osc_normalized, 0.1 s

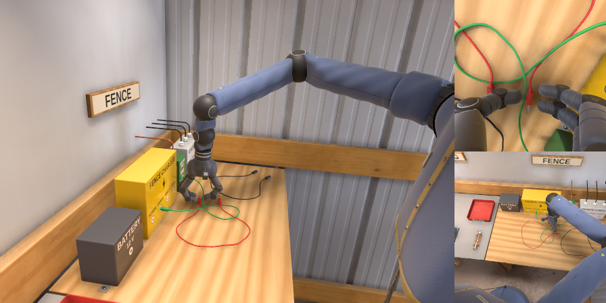R 808 -175 25, 6 -4 -100, 82 57 3, 26, tips 0 -25 159, 15 24 160, -15 24 160. Base. Camera 307 709 595, 39 -86 -34, -90 -43 5

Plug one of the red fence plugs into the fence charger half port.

[0.008, -0.012, -0.032, 0.000, 0.000, 0.000, 0.76, 0.000, 0.037, -0.019, 0.000, -0.036, -0.013, 0.000, -0.035, -0.011, 0.000, 0.000, 0.000]
